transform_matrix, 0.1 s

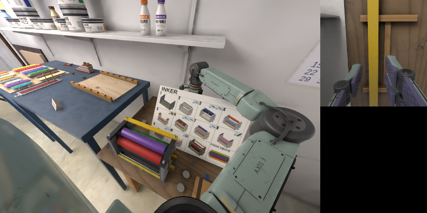R 773 160 916, 0 0 -100, 99 11 0, 34. Base. Head 32 39. Camera 228 45 1355, 65 41 -64, 53 -85 0
matrix: -0.112 0.994 0.004 0.773 0.994 0.112 0.003 0.160 0.003 0.005 -1.000 0.916; gripper: 0.034
base: 0.000 0.000 0.000
head: 0.558 0.689

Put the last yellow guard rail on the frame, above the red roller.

matrix: -0.111 0.994 0.003 0.774 0.994 0.111 -0.002 0.156 -0.002 0.003 -1.000 0.895
